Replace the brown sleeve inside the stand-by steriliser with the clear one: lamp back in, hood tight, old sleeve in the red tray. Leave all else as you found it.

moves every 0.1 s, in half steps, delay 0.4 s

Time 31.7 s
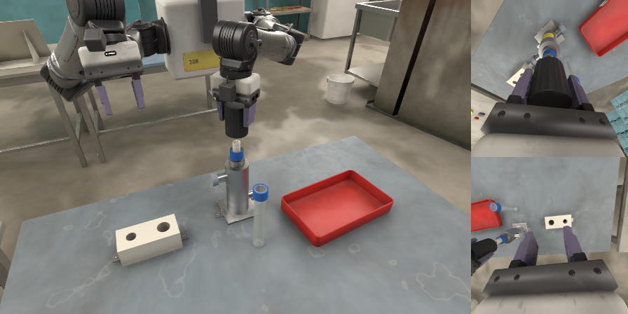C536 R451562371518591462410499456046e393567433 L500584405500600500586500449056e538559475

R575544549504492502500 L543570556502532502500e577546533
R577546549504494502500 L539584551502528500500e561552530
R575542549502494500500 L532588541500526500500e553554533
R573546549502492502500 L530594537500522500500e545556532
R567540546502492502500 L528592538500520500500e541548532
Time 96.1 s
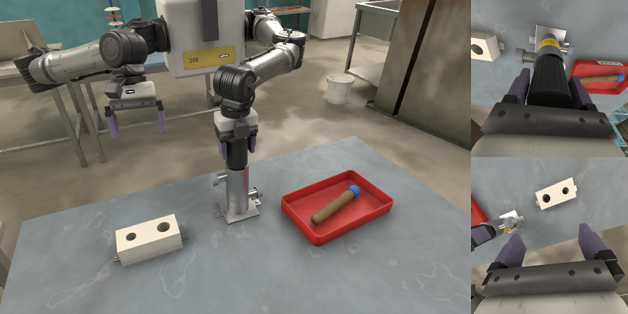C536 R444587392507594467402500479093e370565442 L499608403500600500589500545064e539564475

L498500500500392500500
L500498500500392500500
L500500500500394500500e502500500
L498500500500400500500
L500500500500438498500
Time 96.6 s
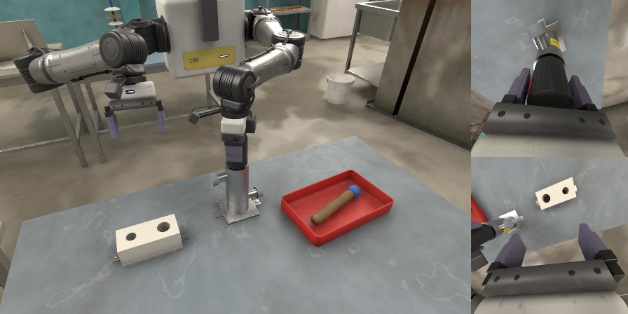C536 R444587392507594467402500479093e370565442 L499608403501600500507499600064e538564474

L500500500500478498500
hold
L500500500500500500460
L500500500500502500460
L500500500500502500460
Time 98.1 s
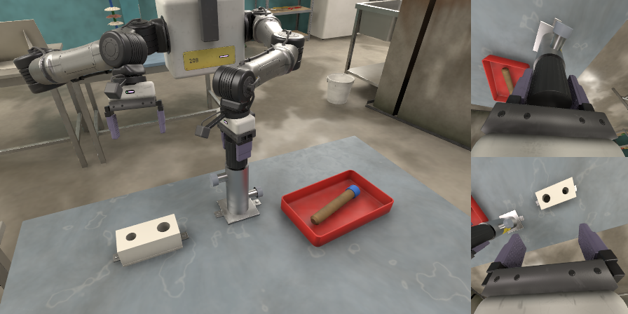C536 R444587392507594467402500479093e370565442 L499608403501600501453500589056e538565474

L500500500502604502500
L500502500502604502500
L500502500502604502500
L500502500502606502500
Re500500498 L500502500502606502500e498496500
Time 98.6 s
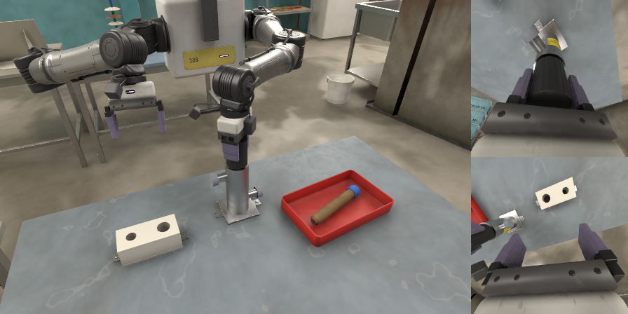C536 R444587392507594467402500479093e370565442 L499608403501600499548500588056e539564475

L500502500502604500500
L500502500502604500500
L500502500504604500500
L500502500502604500500e496498498
Re502504500 L500502500502604500500
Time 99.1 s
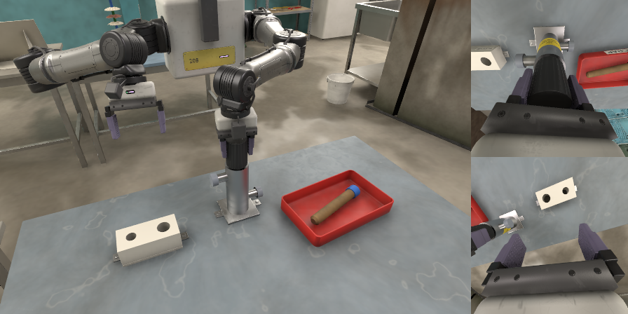C536 R444587392507594467402500479093e370565442 L499608403500600499600500507056e540564475

L500502500502604500500
L500502500502604498500
L500502500502606498500
L500502500502604498500e496496498
L500502500502604498500
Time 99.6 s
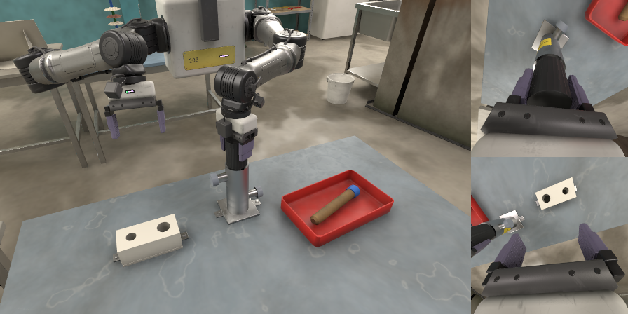C536 R444587392507594467402500479093e370565442 L499608403499600499560500420056e540564475

L500502500500600498500
L500502500500576498500
L500502500500550498500
L500502500500540498500
L500502500500540498500e498494498
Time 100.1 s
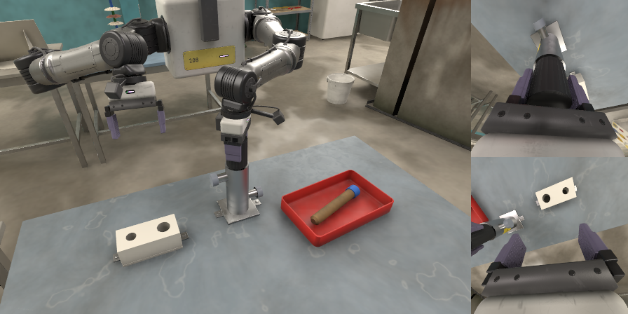C536 R444587392507594467402500479093e370566442 L499608403499600500466500406056e539564475

L500502500500540498500
L500502500502538500500
L498502502502528500500
hold
hold
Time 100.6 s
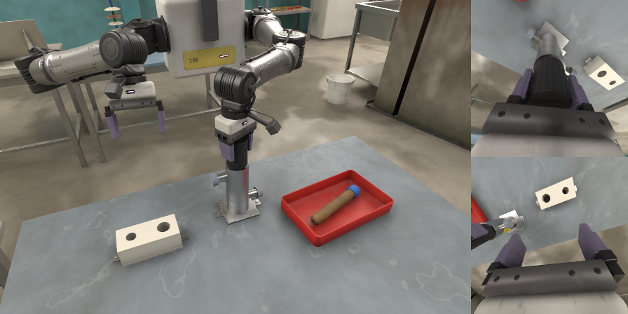C536 R444587392507594467402500479093e370566442 L499608403500600500429500430055e539564475

hold
L498502502502506500514
hold
hold
hold
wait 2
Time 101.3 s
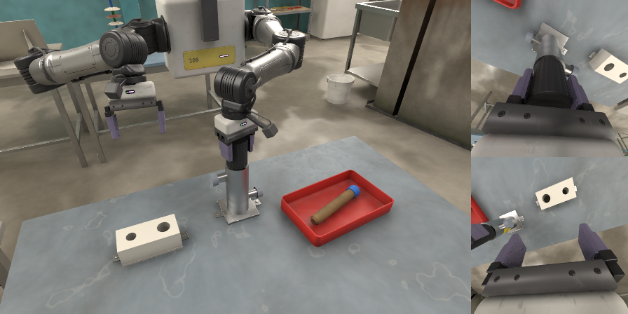C536 R444587392507594467402500479093e370566442 L500608403500600500421500439056e539564475

L500488500500500500508
L500472500
L500452500
L500438500
L511434505498504498516
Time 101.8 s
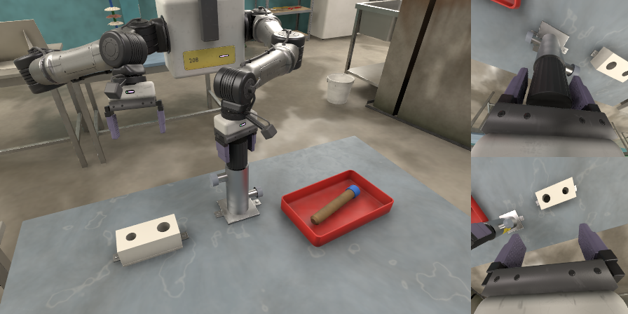C536 R444587392507594467402500479093e370566442 L499609403500600501419501441070e538564474

L530438517496510496500e545462512
L555454533491514495500e587464524
L579476549487520491500e618484535
L590492558483526492500e631496548
L592496562481528492500e630496560
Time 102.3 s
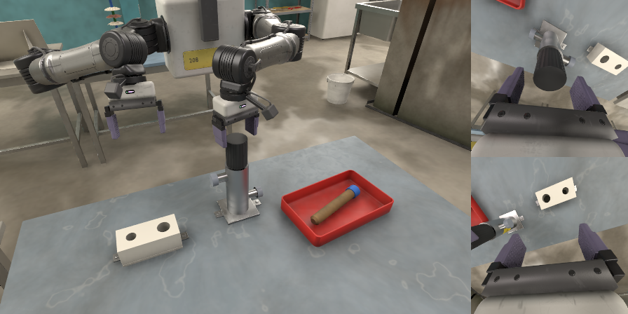C536 R444587392507594467402500479093e370565442 L500595403500600500419500442086e539558475

L594496561483526492500
L594494559483526494500
L590496556483526494500
L581498553484524496500
L564496542486520497500
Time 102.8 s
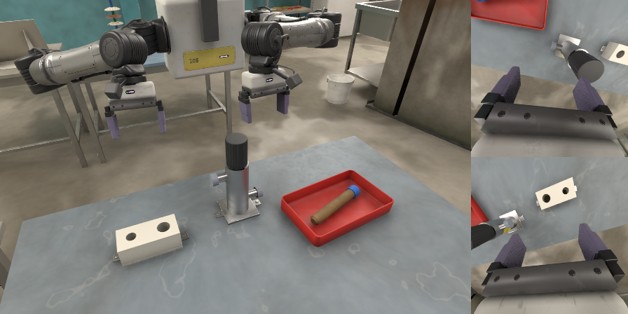C536 R444587392507594467402500479093e370566442 L520588417506599486409500459094e569552486

L543496528492512499500
L521500514496506498500e520496524
L509500505
hold
L500500500
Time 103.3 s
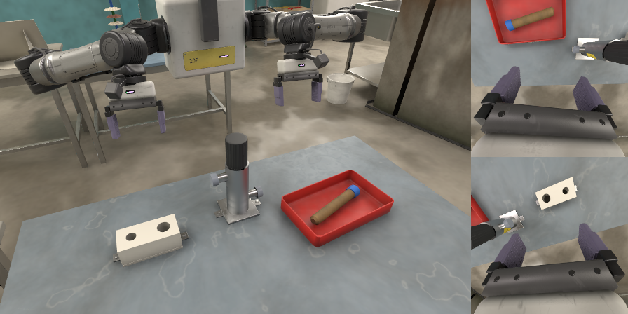C536 R444587393507594467402500479093e370566442 L543587431506595468402500481094e594554506

hold
hold
hold
hold
hold
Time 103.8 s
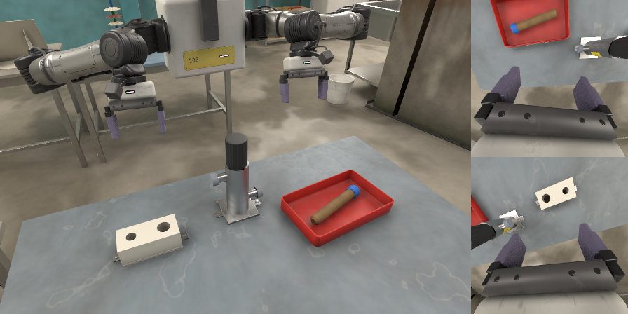C536 R444587392507594467402500479093e370566442 L546587433506594466401501484094e597554509

hold
hold
hold
hold
hold
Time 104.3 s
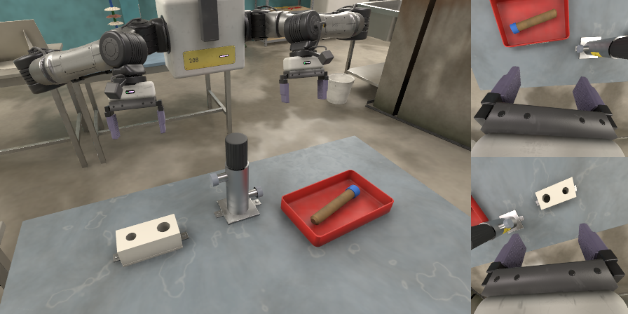C536 R444587392507594467402500479093e370566442 L546587433506594467401501484094e597554509

done
